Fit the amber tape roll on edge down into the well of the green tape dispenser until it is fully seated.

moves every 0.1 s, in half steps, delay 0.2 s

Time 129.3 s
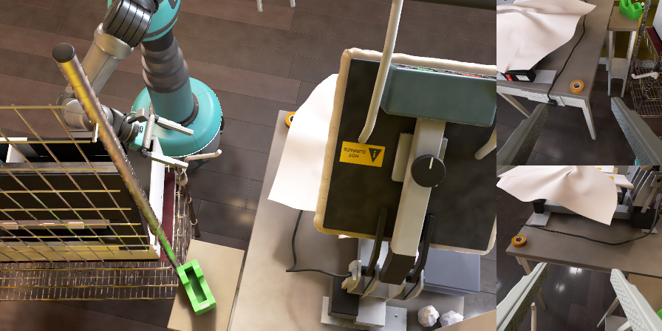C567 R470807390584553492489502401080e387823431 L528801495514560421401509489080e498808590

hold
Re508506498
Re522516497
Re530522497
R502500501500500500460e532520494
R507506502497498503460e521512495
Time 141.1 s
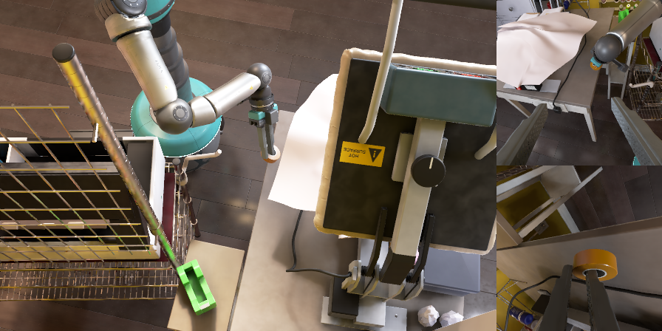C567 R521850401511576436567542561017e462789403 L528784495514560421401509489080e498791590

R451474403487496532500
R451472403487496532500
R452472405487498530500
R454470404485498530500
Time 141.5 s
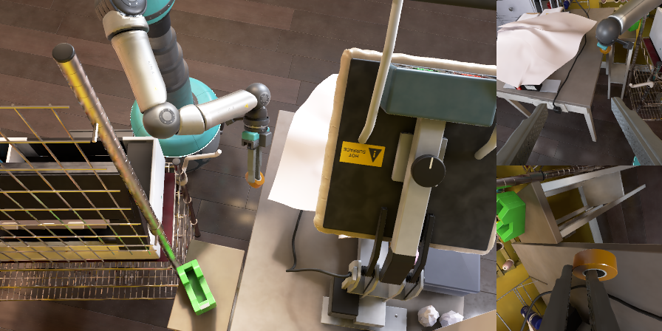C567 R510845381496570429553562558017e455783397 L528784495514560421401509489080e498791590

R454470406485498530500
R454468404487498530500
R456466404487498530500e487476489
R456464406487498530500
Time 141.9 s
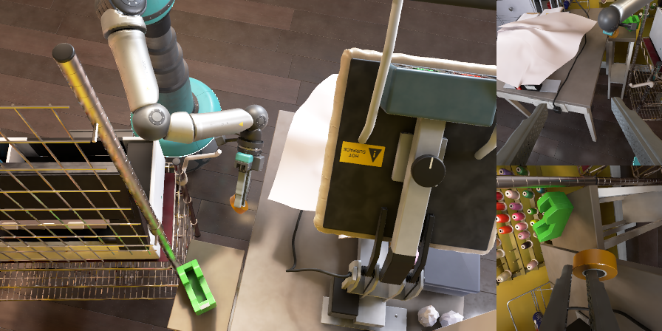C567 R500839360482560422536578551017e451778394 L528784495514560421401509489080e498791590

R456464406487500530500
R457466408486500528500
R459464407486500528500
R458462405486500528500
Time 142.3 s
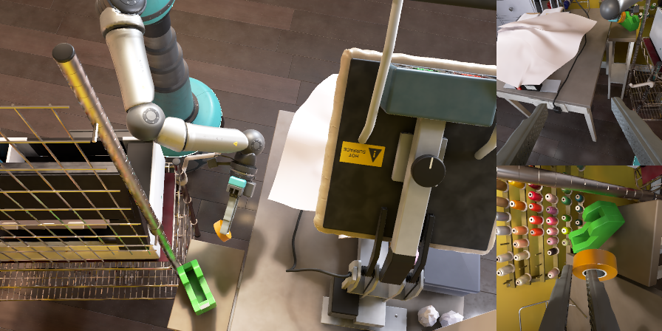C567 R490831339470547417517588543017e448774392 L528784495514560421401509489080e498791590

R461462409486500528500
R463464414486498526500
R469468425487498524500
R478476444492500518500
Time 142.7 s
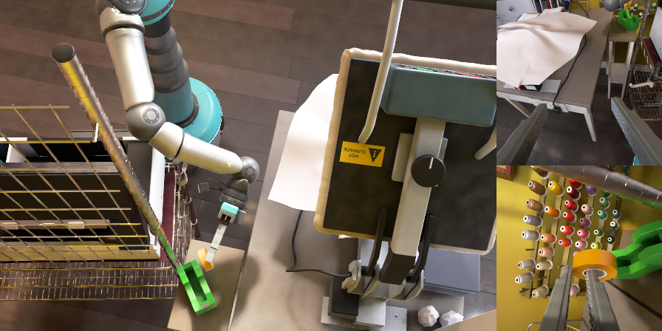C567 R481823319462531413498594534017e448773391 L528784495514560421401509489080e498791590

R488486466495500512500
R494494485
hold
hold
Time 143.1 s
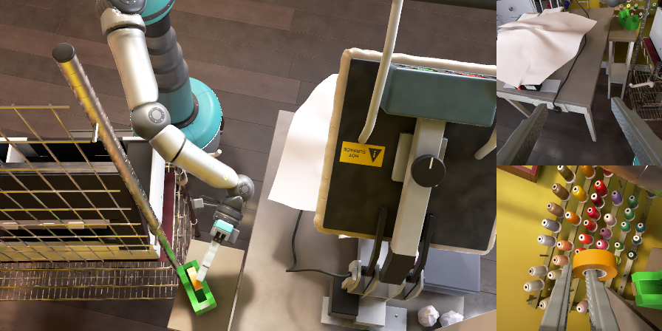C567 R477819309459521411487595529017e450775392 L528784495514560421401509489080e498791590

hold
R500500500
hold
R500510500e502504500 L500510500e500510500
R500526500e502520500 L500526500e500526500
R502542500e502538500 L500542500e498540500
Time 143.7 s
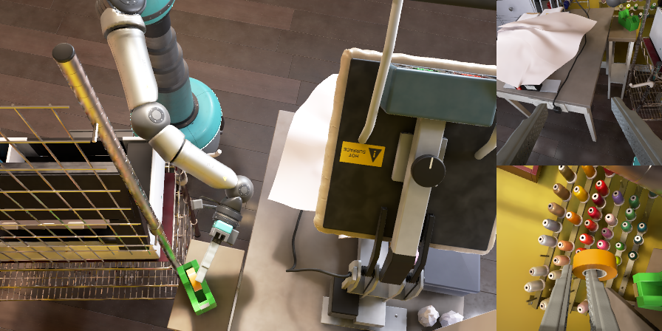C567 R477819308459521411487595529017e450775392 L528784495514560421401509489080e498791590

R500552500e502548501 L500550500e496548501
R500552500e503548503 L500552500e494548501
R500544500e500542502 L500544500e498542500
R500538500e500540500 L500538500e500538500
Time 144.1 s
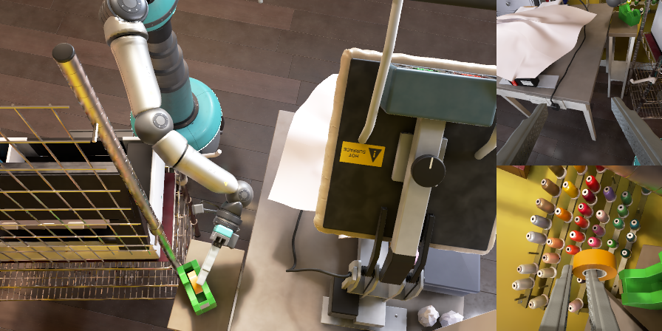C567 R477829308459521411487595529017e451782393 L528794495514560421401509489080e498799590

R500534500e498536499 L500534500e504536499
R500522500e493526496 L500522500e508530498
hold
hold
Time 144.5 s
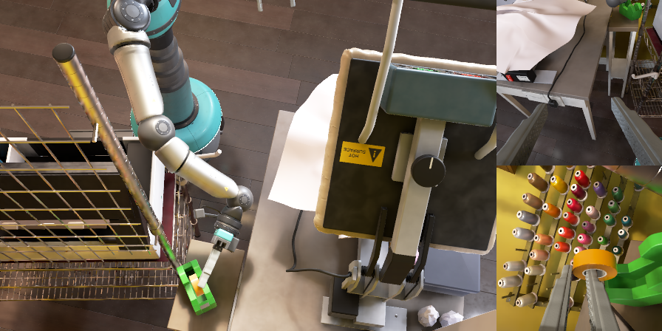C567 R477837308459521411487595529017e451791393 L528802495514560421401509489080e498807591

hold
hold
hold
R500508500
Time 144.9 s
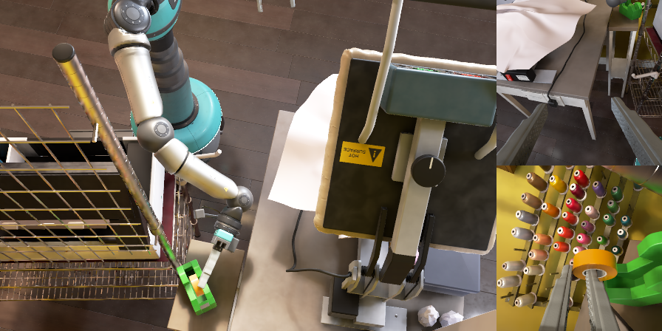C567 R477837308459521411487595529017e451792392 L528802495514560421401509489080e499809590

R500516498
R501528498500498502500
R501536498
R500538498
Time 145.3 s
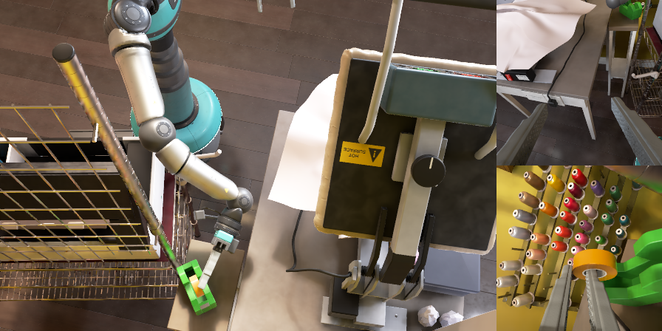C567 R477839308459521411487595529017e452793393 L528802495514560421401509489080e499809590

R500538500
R500538500
R500534500
R500528502
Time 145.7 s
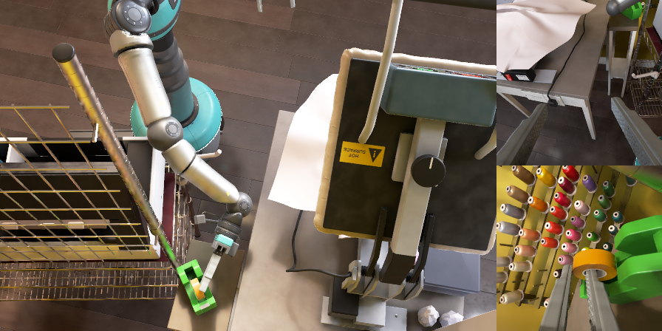C567 R477847308460521411486595529017e455798396 L528802495514560421401509489080e499809590

R500522502
R500514500
R500510500
hold
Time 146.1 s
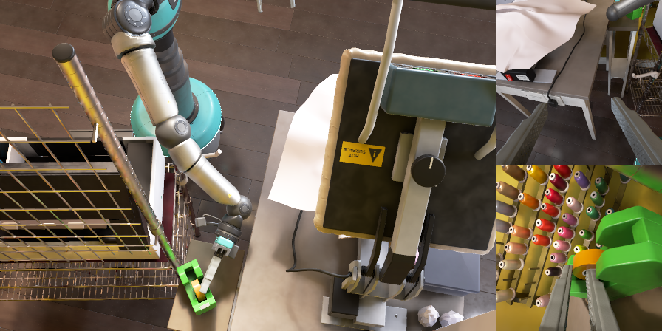C567 R477853308460521411486595529017e460803400 L528802495514560421401509489080e499809590

hold
R501502498502500500510
R501498498502500500505
R502496500
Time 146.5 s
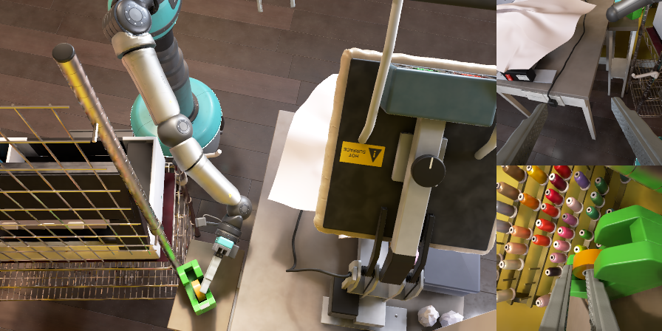C567 R477853308460520411486595528017e461804401 L528802495514560421401509489080e499809590

R503504503
R506502507
R509502512
R511500518
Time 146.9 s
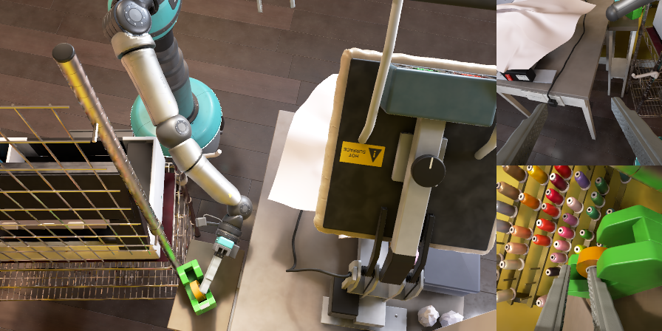C567 R477852308460521411486595528021e460803400 L528802495514560421401509489080e499809590

R514498523
R518488531
R520474540
R521462551
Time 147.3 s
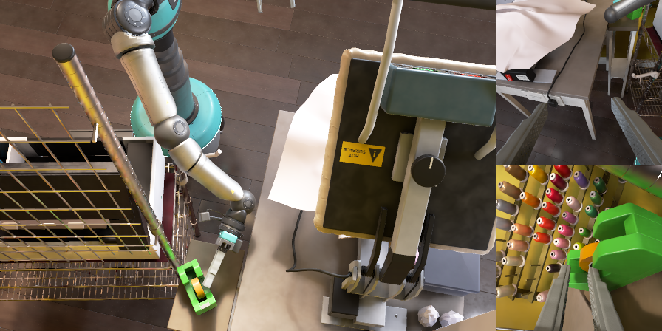C567 R480852312460521411486595529022e459802399 L528802495514560421401509489080e499809590

R523458552
R519464543
R513474528
R505486513
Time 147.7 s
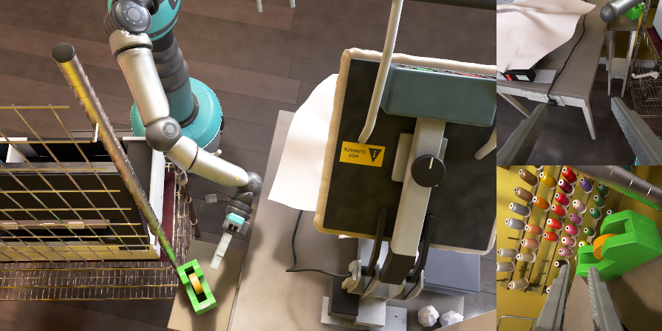C567 R485844323460521411486595529022e455797395 L528802495514560421401509489080e499809590

hold
hold
hold
hold
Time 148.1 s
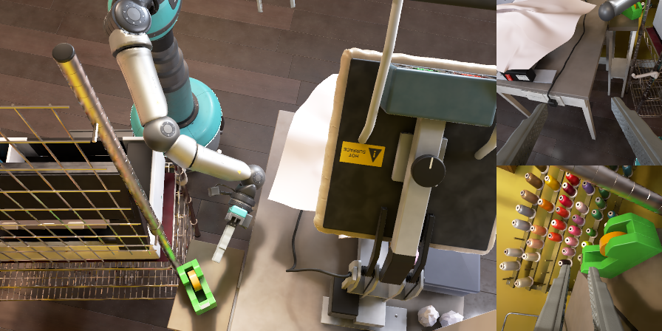C567 R486842325460521411486595529022e454795394 L528802495514560421401509489080e499809590

hold
hold
hold
hold
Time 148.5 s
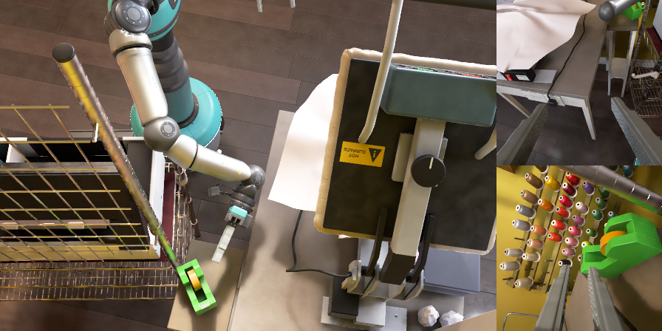C567 R486842325460521411486595529022e454795394 L528802495514560421401509489080e499809590

hold
hold
hold
hold
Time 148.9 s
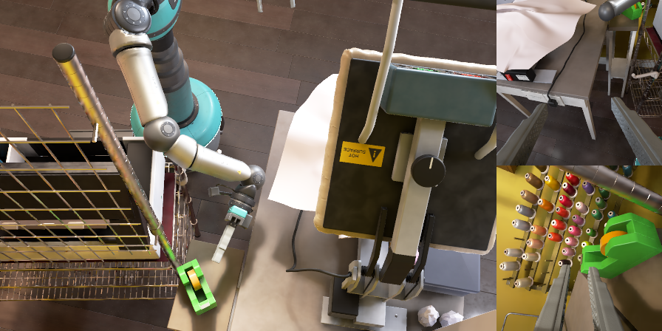C567 R486842325460521411486595529022e454795394 L528802495514560421401509489080e499809590

hold
hold
hold
hold
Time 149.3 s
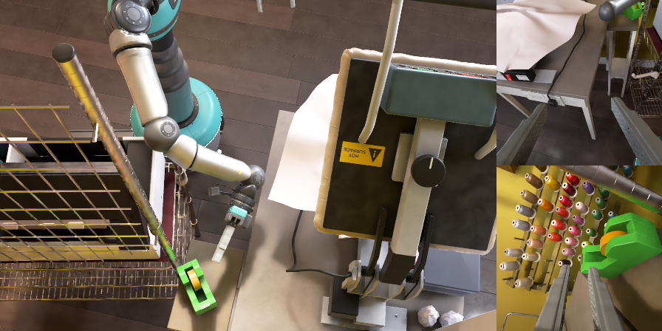C567 R486842325460521411486595529022e454795394 L528802495514560421401509489080e499809590

done
